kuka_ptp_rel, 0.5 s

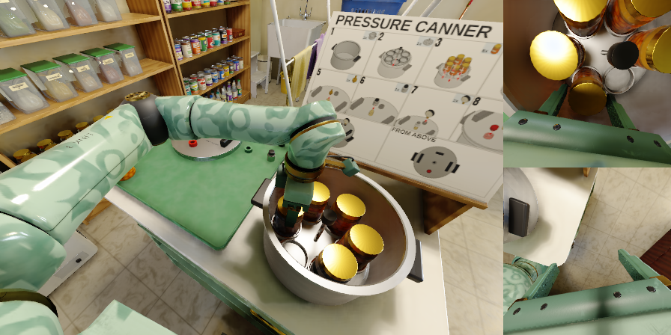R joints 132 85 -101 129 -121 128 -25, 366 -369 200, 0 1 -100, 42 -91 -1, 110. L joints 97 18 -85 106 -132 115 -35, 440 24 99, -1 -1 -100, -100 -9 1, 70. Torso joints 238. Base. Head 21 46. Camera 186 28 473, 65 24 -72, 35 -94 0

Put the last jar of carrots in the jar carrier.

L: PTP_REL {A1 8.27, A2 0.26, A3 3.86, A4 -0.40, A5 5.97, A6 5.95, A7 -0.57}
